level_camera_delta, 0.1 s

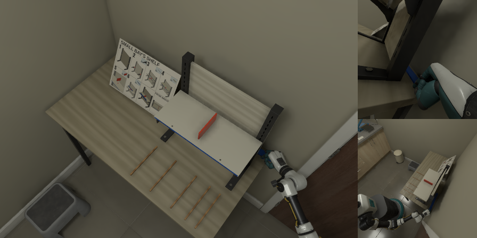R 456 1399 614, -35 83 44, -21 -53 82, 0, tips 21 44 81, 17 48 125, 6 43 74, -10 40 66, -23 38 59. Base. Camera 1410, 1 86 52, 100 -2 0

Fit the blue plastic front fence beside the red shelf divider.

R516500481500500500500t500500501i500500500m500500499r500500500l500500500 B500500500
